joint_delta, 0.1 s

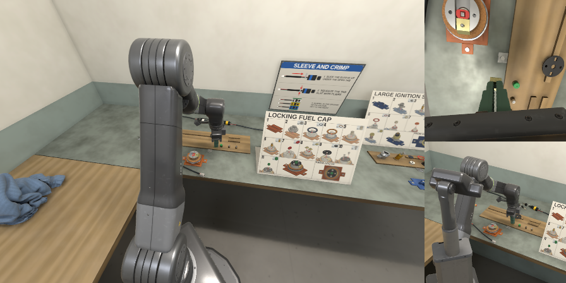R joints 45 39 84 0 52 79, 388 -420 79, 6 -7 -100, 83 -55 8, 4. Torso joints 395. Camera -101 -50 643, 61 -43 -67, -58 -82 0

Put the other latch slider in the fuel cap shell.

R441469557495468562496
